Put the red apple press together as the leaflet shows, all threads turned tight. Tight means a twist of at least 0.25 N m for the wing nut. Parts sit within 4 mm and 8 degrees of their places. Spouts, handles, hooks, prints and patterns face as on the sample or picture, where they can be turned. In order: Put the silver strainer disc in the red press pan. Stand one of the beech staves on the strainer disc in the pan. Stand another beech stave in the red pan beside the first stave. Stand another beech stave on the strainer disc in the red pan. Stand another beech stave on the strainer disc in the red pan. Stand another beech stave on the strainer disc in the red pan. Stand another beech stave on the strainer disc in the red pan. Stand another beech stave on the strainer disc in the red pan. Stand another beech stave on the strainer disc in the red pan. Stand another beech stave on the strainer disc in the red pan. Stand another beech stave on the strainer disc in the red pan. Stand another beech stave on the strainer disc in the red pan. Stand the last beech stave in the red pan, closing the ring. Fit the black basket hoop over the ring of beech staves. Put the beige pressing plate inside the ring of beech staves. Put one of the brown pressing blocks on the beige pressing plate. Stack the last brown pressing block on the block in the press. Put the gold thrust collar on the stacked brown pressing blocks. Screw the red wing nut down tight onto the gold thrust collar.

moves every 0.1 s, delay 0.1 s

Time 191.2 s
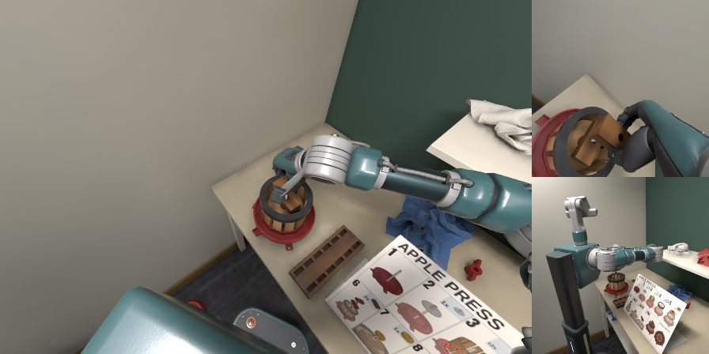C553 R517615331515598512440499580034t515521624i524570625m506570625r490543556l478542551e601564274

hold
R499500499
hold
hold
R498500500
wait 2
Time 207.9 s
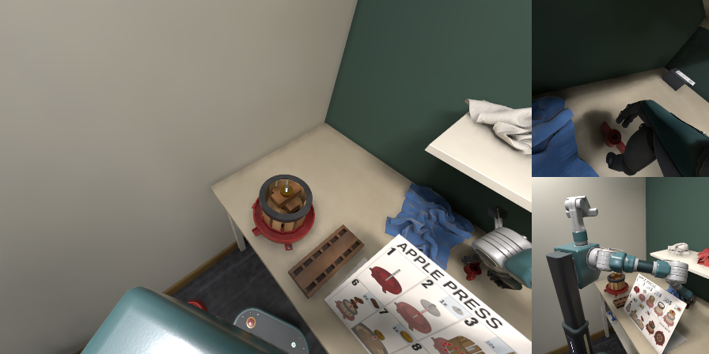C553 R658661287507598519592501460052t515513624i524581625m506581625r490540566l478539560e622569217

hold
R498499500
hold
hold
R498505499t500505500i500495500m500496500
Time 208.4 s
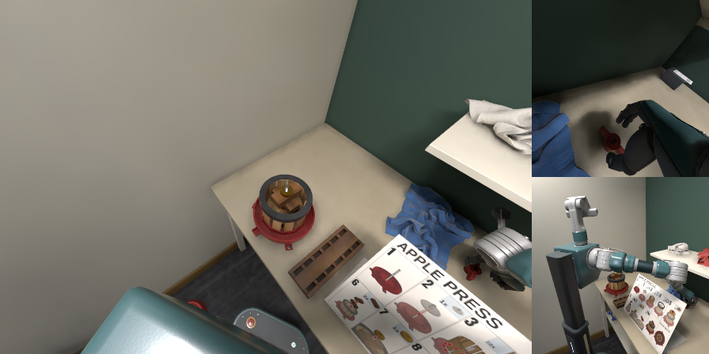C553 R659661286508598519591501459052t515513624i524581625m506581625r490540566l478539560e622569217

R498512499e499504506
R499515499i500495500m500496500e499504509
R499514501t500504500i500495500m500496500
R499510500t500504500i500495500m500496500
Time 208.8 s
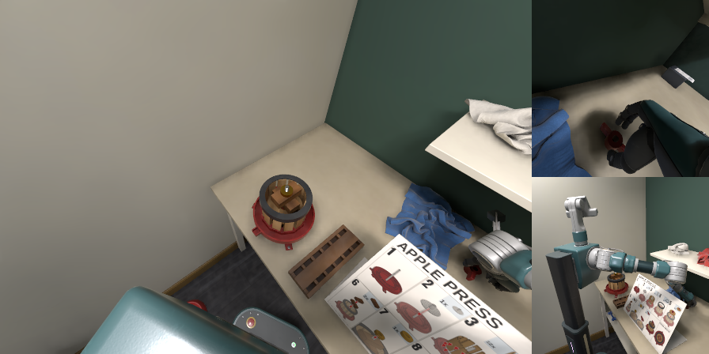C553 R659665286508598519591501459044t515518624i524576625m506577625r490540566l478539560e622570219

R498507499i500496500m500496500
R498503499t500503500i500496500m500496500
Rt500503500i500496500m500496500
Rt500504500i500496500m500496500
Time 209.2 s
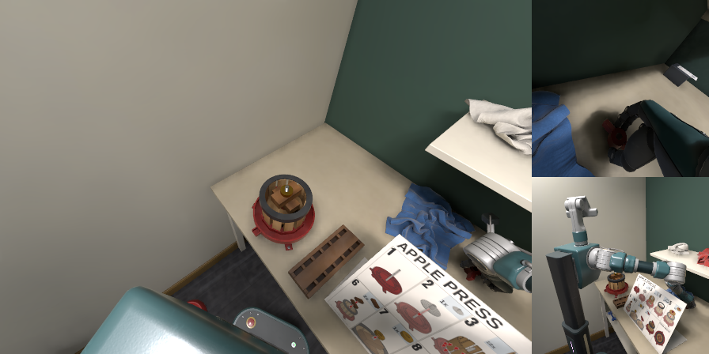C553 R659669286508598519591501459034t515522624i524570625m506571625r490540566l478539560e622572221

Rt500504500i500496500m500496500
Rt500504500i500496500m500496500
Rt500504500i500501500m500496500
Rt500501500i499500500m500501500
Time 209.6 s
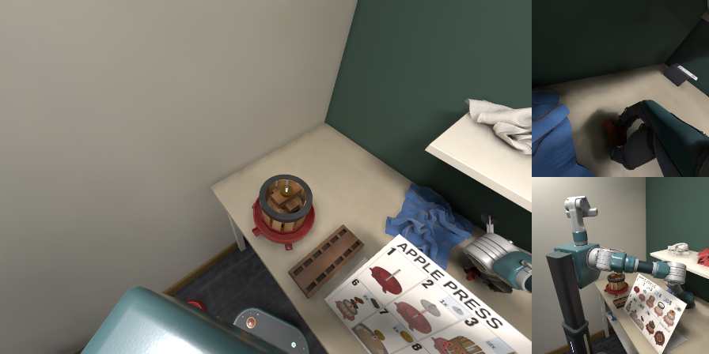C553 R659669286508598519591501459027t515525624i524566625m506567625r490540566l478539560e622572221

R499498499t501511497i499495498m500496498r500500499l501500499
R496492499500498500500t502521493i499489497m499491496r500500497l501500497
R492485499500496500500t501519494
R484478500500491501500t501519494m500490496r500500497
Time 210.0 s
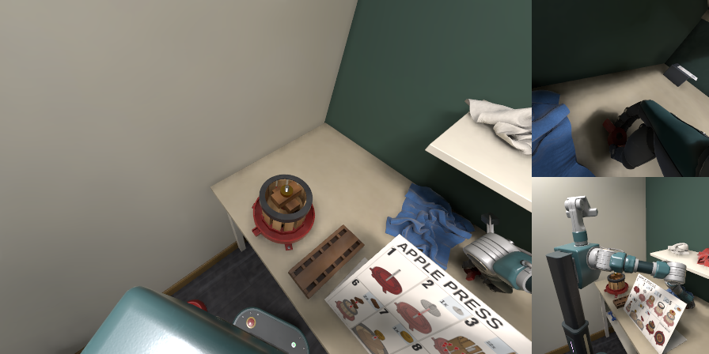C553 R658667286507598519592501461023t516528624i524566625m506567625r490540564l479539558e622570219

R476475502500487501500i498490497m500489496r500500497l501500498
R468475506500483501500t501521493i498489497m500488496l501500498
R463477510499482502500t502524491i498488496m500487495r500500497l500500498
R461479514499482502500r500500497l500500498
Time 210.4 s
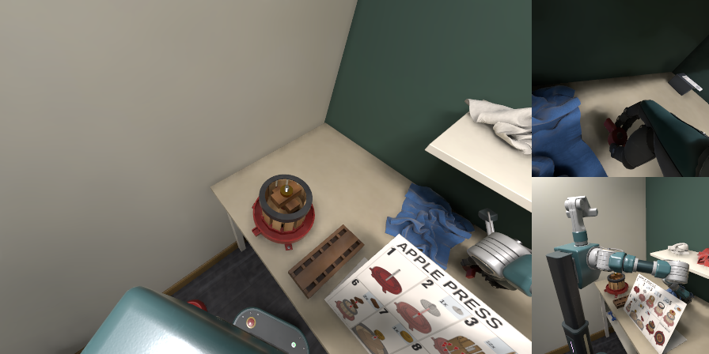C553 R649659287503598520597502476023t515528624i524565625m506567625r490540561l479540556e623567213

R459481517499482502500l500500498
R458482519498482502500r500501497l500501498e501494503
R458481519498482502500e501494507
R458480519498482502500e501494508
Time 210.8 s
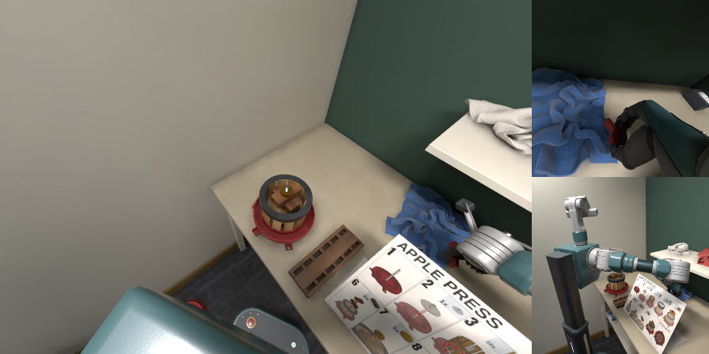C553 R631650295495598517600505505022t516529624i524565625m507567625r490540558l479540553e623564213

R457480519498482502500m499487495r499501499l500501499
R456479519498482502500
R455479518499482501500
R454479517500483500500r500501499l500501499
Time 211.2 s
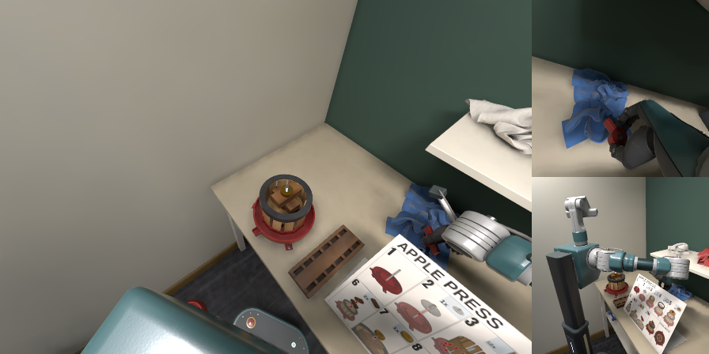C553 R613642303488599512595508530022t516529623i524565625m506567625r490541557l478541552e623563217

R454479516501483500500
R454480515502483500500e499498515
R454481514502484500500e499497517
R452482514502484500500e497497523
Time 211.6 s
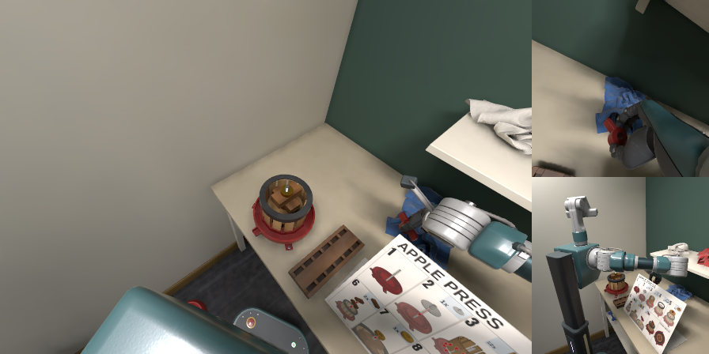C553 R597635308486598511587507549022t516529623i524565625m506567625r490542556l478542551e623562222

R452483515501484500500e497497525
R452484514501484500500e496497526
R452484514502484500500
R452484513502483500500
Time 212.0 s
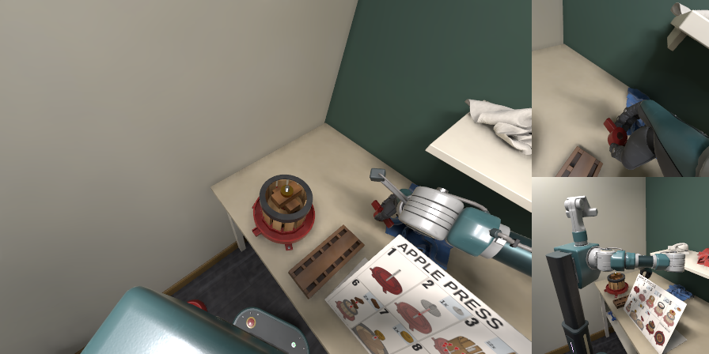C553 R578628314484598509573505568022t516529623i524565625m506567625r490542556l478542551e622561233

R452484514502483501500
R451485514501484501500e490498531
R451486514501484500500e488497533
R451486514502484500500e486495533
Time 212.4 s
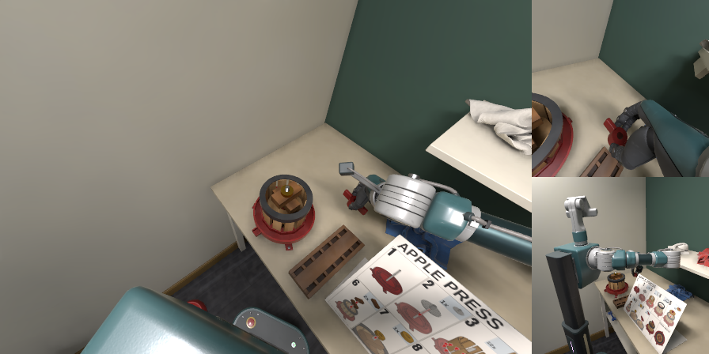C553 R556621321482598507553504585022t516529623i524565625m506567625r490542556l478542551e617561249

R451486513502484501500e484495532
R451487513501484501500e483495532
R450488513501484501500e481497532
R450492514502484500500e479498532
